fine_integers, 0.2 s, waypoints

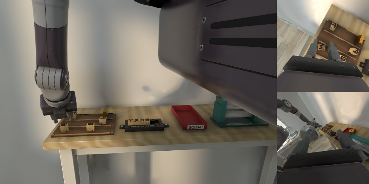R 289 -180 1045, 45 89 -7, 83 -45 -33, 94. L 473 452 857, 62 14 -77, 23 -97 1, 38. Base. Camera -119 276 1119, 95 -14 -29, -15 -99 -1
28860,-17993,104520,-16784,-6749,-12674,9400,47260,45197,85660,-28724,-3352,-10350,3767,0,0,0

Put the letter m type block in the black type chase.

28876,-17977,104519,-16783,-6757,-12680,9400,47280,45178,84263,-28638,-3468,-10425,3767,6,-2,0
